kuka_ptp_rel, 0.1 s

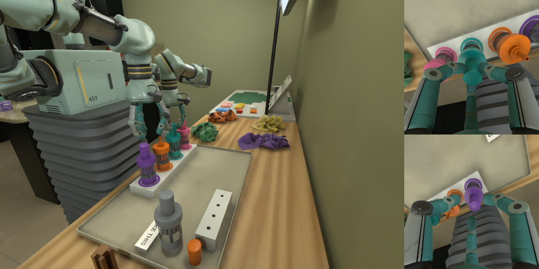R joints 119 32 -109 121 -97 91 25, 399 -119 229, -1 0 -100, -86 -50 1, 45, tips 0 -30 147, 26 15 147, -26 15 146. L joints 81 24 -73 126 -138 134 -26, 366 71 171, 0 0 -100, 21 -98 0, 24, tips 0 22 146, 16 -9 146, -17 -10 146. Torso joints 402. Base. Camera 739 -537 431, -35 85 -39, 93 37 -2

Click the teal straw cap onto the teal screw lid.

R: GRIP(44.7)
L: PTP_REL {A1 -0.16, A2 0.08, A3 -0.12, A4 0.16, A5 -0.09, A6 -0.14, A7 0.14}
L: GRIP(8.4)
